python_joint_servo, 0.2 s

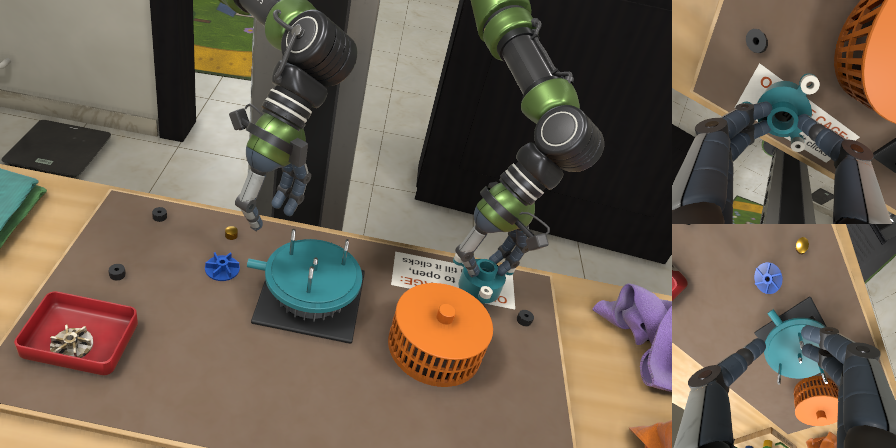R joints -26 0 90 -39 -77 -105, 458 -104 156, 2 -1 -100, -73 69 -3, 39, tips 0 -29 145, 12 27 146, -12 27 147. L joints 10 7 67 38 -75 85, 477 236 72, -1 5 -100, 26 -96 -5, 26, tips 0 22 145, 12 -21 146, -12 -21 146. Torso joints 823. Base. Camera 1149 -153 740, -74 16 -65, 10 99 12
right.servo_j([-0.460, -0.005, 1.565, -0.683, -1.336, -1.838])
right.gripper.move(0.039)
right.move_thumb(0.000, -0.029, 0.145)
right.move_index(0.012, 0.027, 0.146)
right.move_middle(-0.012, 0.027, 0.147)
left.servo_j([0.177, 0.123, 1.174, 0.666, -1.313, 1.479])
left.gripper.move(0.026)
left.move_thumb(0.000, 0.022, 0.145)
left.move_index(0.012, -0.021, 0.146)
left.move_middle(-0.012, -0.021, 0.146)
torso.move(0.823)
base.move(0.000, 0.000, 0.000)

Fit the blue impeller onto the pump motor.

right.servo_j([-0.379, -0.058, 1.523, -0.706, -1.297, -1.742])
right.gripper.move(0.044)
right.move_thumb(0.000, -0.031, 0.145)
right.move_index(0.012, 0.029, 0.146)
right.move_middle(-0.012, 0.030, 0.147)
left.gripper.move(0.011)
left.move_thumb(0.000, 0.014, 0.142)
left.move_index(0.012, -0.014, 0.144)
left.move_middle(-0.012, -0.015, 0.144)
